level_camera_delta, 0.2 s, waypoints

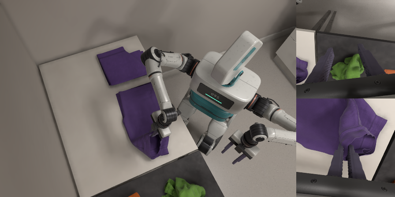R 101 1305 468, -21 98 3, 41 11 -91, 11. L 476 1242 332, -16 98 -13, 66 0 -75, 59. Base. Camera 2243, 5 89 46, 100 -6 0

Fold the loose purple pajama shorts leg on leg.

R492482517496500500495 L500500500500500500500 B500500500
